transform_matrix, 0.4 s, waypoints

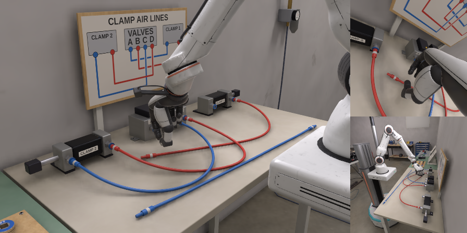R 556 150 44, 0 -2 -100, 89 -46 1, 10, tips 24 44 155, 25 90 157, 9 62 105, -14 57 94, -31 56 84. Base. Camera -125 802 473, 65 -68 -34, -72 -69 -1
matrix: 0.465 0.885 -0.001 0.556 0.885 -0.465 -0.016 0.150 -0.015 0.006 -1.000 0.044; gripper: 0.010; thumb: 0.024 0.044 0.155; index: 0.025 0.090 0.157; middle: 0.009 0.062 0.105; ring: -0.014 0.057 0.094; little: -0.031 0.056 0.084
base: 0.000 0.000 0.000

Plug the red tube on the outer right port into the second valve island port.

matrix: 0.463 0.886 -0.003 0.556 0.886 -0.463 -0.009 0.161 -0.009 0.001 -1.000 0.030; thumb: 0.024 0.043 0.154; index: 0.025 0.089 0.157; middle: 0.009 0.062 0.106; little: -0.030 0.056 0.084
